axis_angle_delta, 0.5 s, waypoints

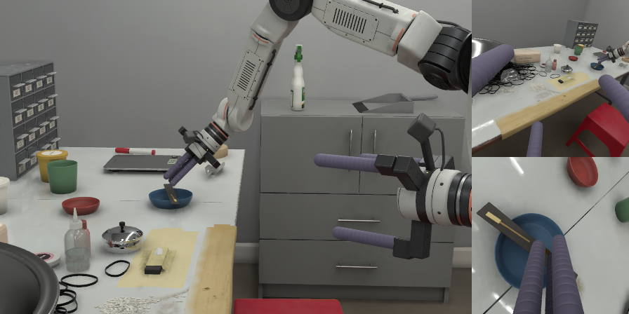R 497 -792 70, 70 -16 -69, 68 -13 72, 12. L 574 106 298, 42 -90 -7, -84 -42 34, 116. Camera 1077 820 544, -42 -88 -24, -90 43 0

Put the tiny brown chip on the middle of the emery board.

right position: -0.1 -0.9 0.0; rotation: 0.54 0.21 -0.81 2.3; gripper: 1.2
left position: 0.0 0.0 0.0; rotation: -0.72 -0.69 -0.11 0.1
